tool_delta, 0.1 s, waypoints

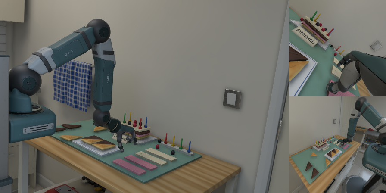R -28 511 1362, 25 96 16, 74 -29 61, 41, tips 15 8 124, 15 85 126, 6 44 74. Base. Camera 572, 2 19 98, 100 -10 0

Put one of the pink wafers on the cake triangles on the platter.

R492504504501502506501t500500500i499501500m500500499 B500500500
